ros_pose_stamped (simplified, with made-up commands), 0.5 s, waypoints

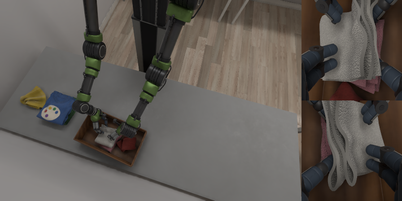R 644 -41 848, 53 52 -67, 80 -3 60, 40, tips 0 -29 146, 12 28 147, -12 28 147. L 647 33 848, 48 -56 -67, -80 3 -60, 41, tips 0 30 146, 12 -28 147, -12 -28 147. Base. Camera 651 310 1835, -31 -13 -94, -39 92 1
right_pose: {position: {x: 0.6440, y: -0.0414, z: 0.8484}, orientation: {x: 0.592, y: 0.696, z: 0.405, w: 0.034}}
right_gripper: {position: 0.0401}
right_thumb: {thumb_x: 0.0000, thumb_y: -0.0292, thumb_z: 0.1456}
right_index: {index_x: 0.0115, index_y: 0.0281, index_z: 0.1467}
right_middle: {middle_x: -0.0115, middle_y: 0.0278, middle_z: 0.1470}
left_pose: {position: {x: 0.6471, y: 0.0333, z: 0.8485}, orientation: {x: -0.565, y: 0.719, z: -0.405, w: 0.016}}
left_gripper: {position: 0.0408}
left_thumb: {thumb_x: 0.0000, thumb_y: 0.0298, thumb_z: 0.1457}
left_index: {index_x: 0.0115, index_y: -0.0283, index_z: 0.1470}
left_middle: {middle_x: -0.0115, middle_y: -0.0281, middle_z: 0.1468}
base: {forward: 0.0000, left: 0.0000, turn_left: 0.000}

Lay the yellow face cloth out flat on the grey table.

right_pose: {position: {x: 0.6468, y: -0.0415, z: 0.8509}, orientation: {x: 0.592, y: 0.696, z: 0.405, w: 0.034}}
right_gripper: {position: 0.0461}
right_thumb: {thumb_x: 0.0000, thumb_y: -0.0321, thumb_z: 0.1455}
right_index: {index_x: 0.0115, index_y: 0.0310, index_z: 0.1467}
right_middle: {middle_x: -0.0115, middle_y: 0.0311, middle_z: 0.1470}
left_pose: {position: {x: 0.6508, y: 0.0332, z: 0.8507}, orientation: {x: -0.565, y: 0.719, z: -0.405, w: 0.015}}
left_gripper: {position: 0.0458}
left_thumb: {thumb_x: 0.0000, thumb_y: 0.0322, thumb_z: 0.1458}
left_index: {index_x: 0.0115, index_y: -0.0316, index_z: 0.1468}
left_middle: {middle_x: -0.0115, middle_y: -0.0307, middle_z: 0.1468}
base: {forward: 0.0000, left: 0.0001, turn_left: 0.000}
